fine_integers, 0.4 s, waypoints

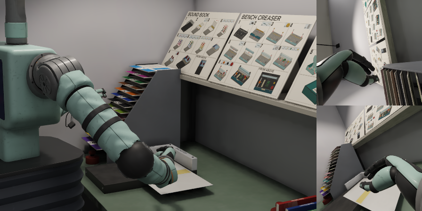R 405 -142 1008, 7 97 -22, 96 -1 26, 16, tips 13 25 105, 18 54 106, 3 54 105. L 435 261 1136, 94 31 -12, -32 72 -61, 12, tips 13 -27 105, 18 -52 105, 3 -52 105. Base. Camera -561 -1433 1507, 59 78 -20, 80 -60 0
40479,-14227,100791,-12738,-15603,-13173,1643,1258,2474,10475,1772,5387,10578,348,5368,10546,43531,26120,113610,-8025,14978,-2545,1171,1272,-2731,10456,1779,-5161,10543,344,-5162,10550,0,0,0

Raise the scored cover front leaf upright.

41523,-15759,96557,-16000,-9881,-9579,1632,1267,2474,10480,1770,5382,10579,347,5362,10549,44162,22684,108032,-2448,16744,2649,1145,1274,-2729,10460,1774,-5085,10559,344,-5177,10557,10,2,2
